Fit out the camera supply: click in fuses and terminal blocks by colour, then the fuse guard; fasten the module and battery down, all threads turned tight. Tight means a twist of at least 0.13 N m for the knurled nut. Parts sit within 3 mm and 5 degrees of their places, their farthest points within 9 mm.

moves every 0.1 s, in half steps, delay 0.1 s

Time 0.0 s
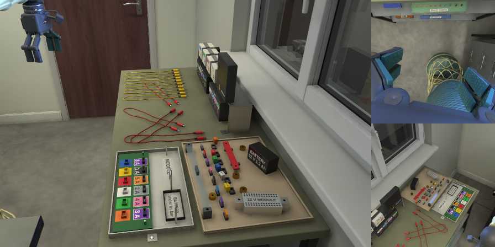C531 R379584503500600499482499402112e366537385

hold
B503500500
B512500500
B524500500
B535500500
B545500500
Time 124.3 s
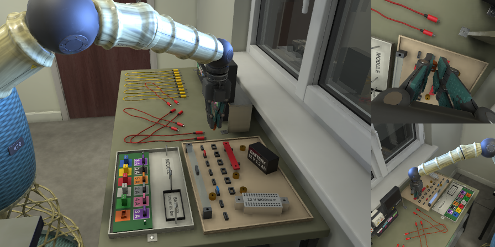C531 R523626464500600500599500516012e448527383

R435494418500502502500
R433502418e463458419
R435500418e464464421
R434500416e460464424
R434500416e457466426
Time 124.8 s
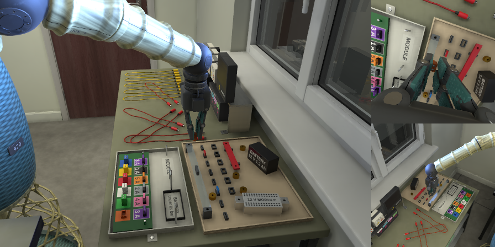C531 R506624442500600500599500515012e438513362

R435502418498502500500e455470427
R434502416e453472429
R434502416
R435500418
R435500418
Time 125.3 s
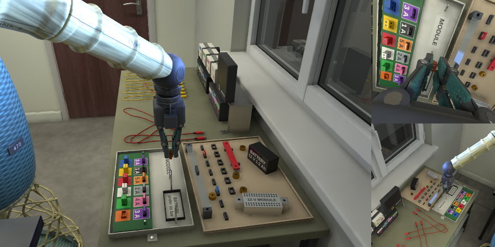C531 R488624420500600500599500515012e424505342

R435500418498502502500
R435500418e442490427
R435502418e440494423
R436506416
R439514421
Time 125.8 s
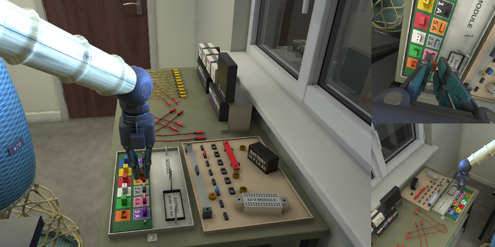C531 R470625398500600500599500514012e408500323

R450538438500502502500
R466562455
R484566476e520516498
R495552493498500500500e526512510
R498526500e518506509
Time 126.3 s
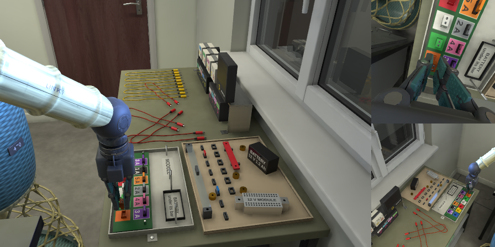C531 R460637385498600500599501513012e402502313

Re507502503
R500500500
hold
R500500502
hold
hold
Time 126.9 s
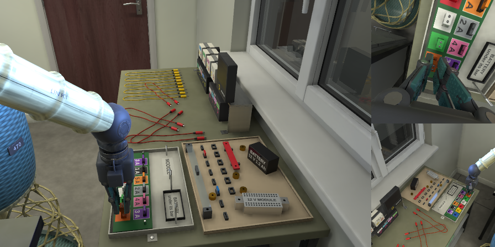C531 R460639385499600500599501513012e404503314

R502498502
hold
R500500502
hold
hold
R498506502
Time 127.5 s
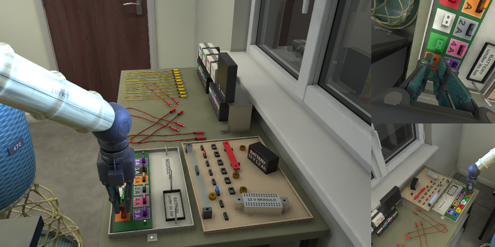C531 R460639386499600500599501513012e404503314

R498512502
R500514502
R500512500
R500516500
R500524500
